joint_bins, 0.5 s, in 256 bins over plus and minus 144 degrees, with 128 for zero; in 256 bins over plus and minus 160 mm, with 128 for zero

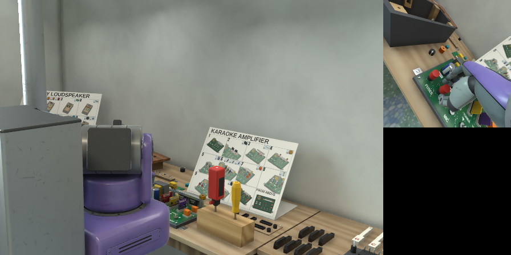R joints -47 75 30 -22 -44 36, 480 415 54, -1 -2 -100, 93 38 -2, 27, tips 15 26 122, 24 68 122, 6 69 123, -9 31 77, -18 32 67. Torso joints 690. Base. Camera -525 -779 646, 72 67 -21, 68 -73 3

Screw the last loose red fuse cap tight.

137 129 151 170 119 53 76 128 128 128 128 128 128 128 128 128 128 128 128 128 129 128 128 128 128 128
